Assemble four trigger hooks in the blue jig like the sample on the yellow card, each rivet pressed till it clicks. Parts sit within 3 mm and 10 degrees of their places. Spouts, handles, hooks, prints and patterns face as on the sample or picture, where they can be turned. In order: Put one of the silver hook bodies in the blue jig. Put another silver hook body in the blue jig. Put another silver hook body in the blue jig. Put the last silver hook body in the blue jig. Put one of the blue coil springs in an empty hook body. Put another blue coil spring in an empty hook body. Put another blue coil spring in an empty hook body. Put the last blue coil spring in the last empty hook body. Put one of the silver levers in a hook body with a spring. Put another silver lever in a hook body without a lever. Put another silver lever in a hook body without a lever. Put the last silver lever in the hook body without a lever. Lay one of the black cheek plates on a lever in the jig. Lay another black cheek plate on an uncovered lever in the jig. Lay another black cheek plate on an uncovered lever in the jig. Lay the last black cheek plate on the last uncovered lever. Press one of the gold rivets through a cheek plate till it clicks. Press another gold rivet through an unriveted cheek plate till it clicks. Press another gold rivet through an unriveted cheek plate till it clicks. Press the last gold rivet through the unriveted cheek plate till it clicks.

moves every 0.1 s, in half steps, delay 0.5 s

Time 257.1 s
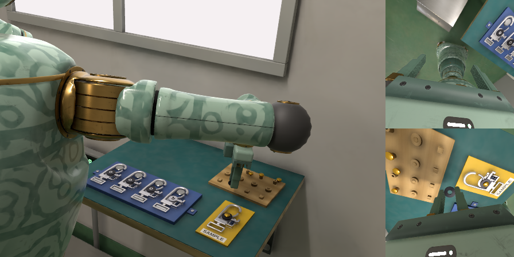C526 R535646469493600500505500400025e544569400 L397613476501600499598499478110e331530493

R428500485507424495500
R428500485509424496500
R431504486511430496500e498504510
R435510487509434498500
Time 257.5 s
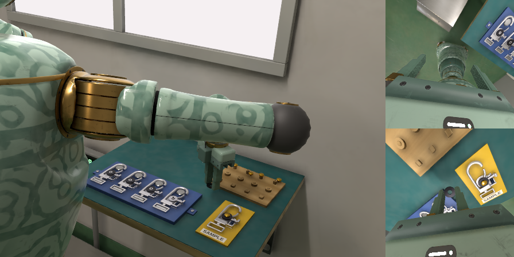C526 R520646466500600500557500418025e544570401 L397613476501600499598499478110e331530493

R451516490506450499500
R467522493504466501500
R487522495502484500500
R496518497
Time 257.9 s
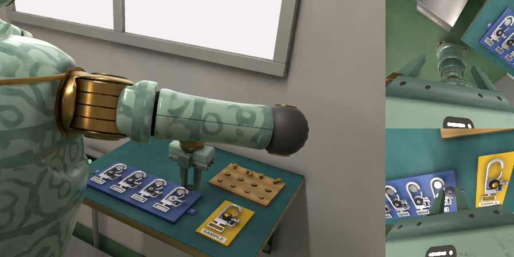C526 R505646463503600507592500461025e543572402 L397613476501600499598499478110e331530493

R498510498
R500502500
hold
hold
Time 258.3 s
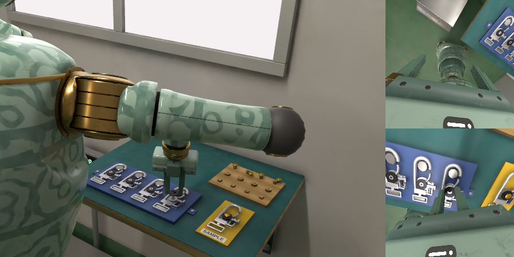C526 R495650461500599512600501493025e543574404 L397613476501600499598499478110e331530493

hold
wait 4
R502500500
R502502500
R500504498500502502500
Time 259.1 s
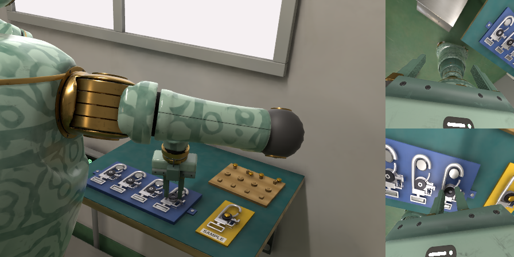C526 R495652461500599512600501493025e543575405 L397613476501600499598499478110e331530493

R498508498
hold
R500500500
hold
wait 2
